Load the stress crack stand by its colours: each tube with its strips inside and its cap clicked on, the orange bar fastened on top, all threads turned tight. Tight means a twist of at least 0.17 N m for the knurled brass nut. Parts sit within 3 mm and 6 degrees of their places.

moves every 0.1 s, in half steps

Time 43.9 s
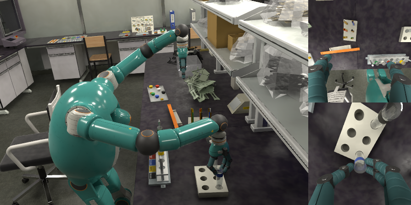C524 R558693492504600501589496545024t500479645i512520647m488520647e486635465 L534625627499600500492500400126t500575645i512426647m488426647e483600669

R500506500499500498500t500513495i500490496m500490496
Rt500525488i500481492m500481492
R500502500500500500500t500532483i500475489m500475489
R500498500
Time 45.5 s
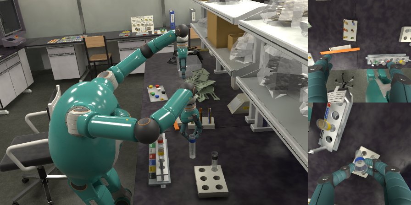C524 R531669527505600501589495545019t500482643i512518646m488518646e486623465 L534625627499600500492500400126t500575645i512426647m488426647e483600669

R416498570
R412500563500500500500
R410504556
R408506555
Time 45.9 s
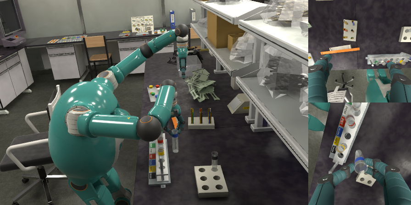C524 R511669541506600500589494545019t500482643i512518646m488518646e488622469 L534625627499600500492500400126t500575645i512426647m488426647e483599669

R409514551502500501500
R416524549
R440536535
R468540518
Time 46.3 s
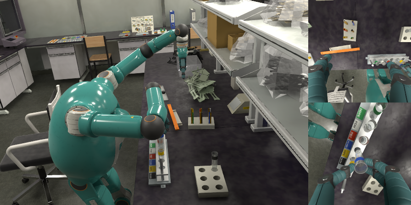C524 R495675550506600501589494546019t500482643i512518646m488518646e491625475 L534625627499600500492500400126t500575645i512426647m488426647e483599669

R488526507
hold
hold
R500500500
hold
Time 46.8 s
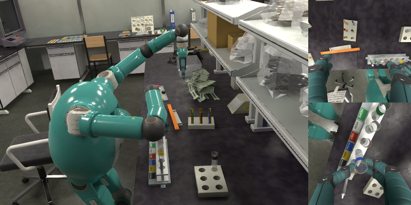C524 R494678551506600501589494545019t500482643i512518646m488518646e491627475 L534625627499600500492500400126t500575645i512426647m488426647e483599669

R501506498501500498500
R501510498499500496500t500529485m500475488
R501516498
R500522500e501506498
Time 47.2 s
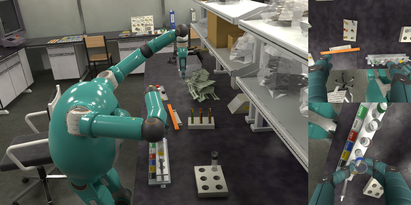C524 R495681550508600501589493545019t500482644i512518646m488518646e491628475 L534625627499600500492500400126t500575645i512426647m488426647e483599669

R500534500e501512498
R500542500t500524488i500479491m500479491
R500540500t500520492i500482494m500482493
R500534500
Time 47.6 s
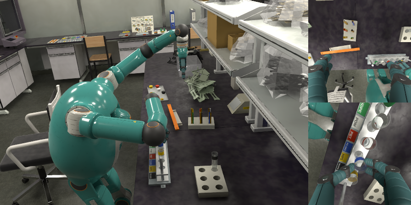C524 R495689550508600500589493545019t500482644i512518646m488518646e491632475 L534625627499600500492500400126t500575645i512426647m488426647e483600669

R500524500
R500518500
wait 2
Rt500524489i500481492m500481492
Rt500527487i500479491m500478491
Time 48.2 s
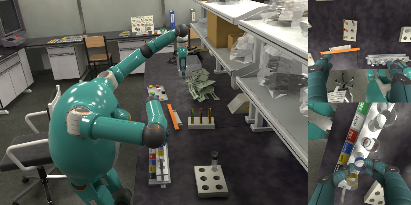C524 R495692551508600500589493545019t500482644i512518646m488518646e491635475 L534625627499600500492500400126t500575645i512426647m488426647e483600669

Rt500529484i500476489m500476489 E498500
Rt500529485 E487500
E472500
Rt500528485 E465500
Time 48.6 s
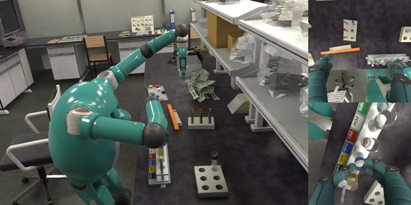C524 R495692551508600500589493545019t500482644i512518646m488518646e491635475 L534625627499600500492500400126t500575645i512426647m488426647e483600669

E473500
hold
hold
hold
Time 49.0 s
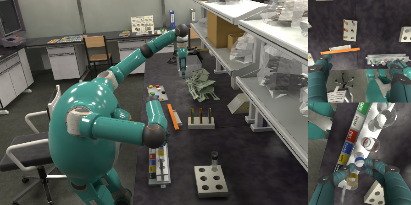C524 R495692551508600500589493545019t500482644i512518646m488518646e491635475 L534625627499600500492500400126t500575645i512426647m488426647e483600669

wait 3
Rt500520491i500483493m500483493
Rt500506498i500495499m500495499
Rt500499500i500501500m500501500
Rt500498500i500502500m500502500
Rt500497500i500503500m500503500
Rt500496500i500505500m500504500
Rt500491501i500509500m500508500
hold
